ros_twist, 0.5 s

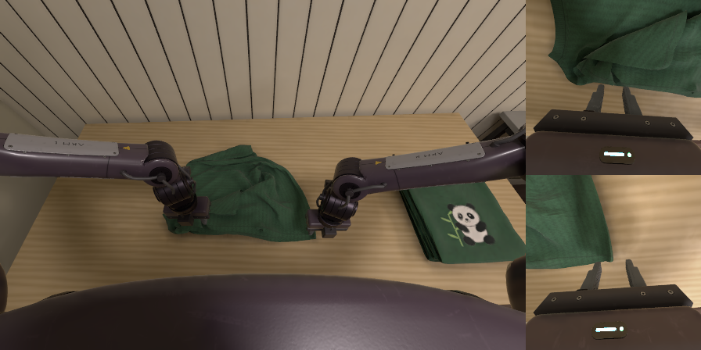R 338 -177 58, 0 0 -100, 0 -100 0, 44. L 363 199 91, 0 0 -100, 0 -100 0, 33. Base. Head 0 58. Camera 125 0 736, 53 0 -85, 0 -100 0

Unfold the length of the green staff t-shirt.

right_twist: {linear: {x: -0.001, y: 0.001, z: -0.031}, angular: {x: 0.00, y: -0.01, z: 0.02}}
right_gripper: {position: 0.044}
left_twist: {linear: {x: -0.001, y: 0.000, z: -0.052}, angular: {x: 0.00, y: 0.00, z: -0.02}}
left_gripper: {position: 0.033}
cmd_vel: {linear: {x: 0.000, y: 0.000}, angular: {z: 0.000}}
head: {pan: 0.00, tilt: 0.00}
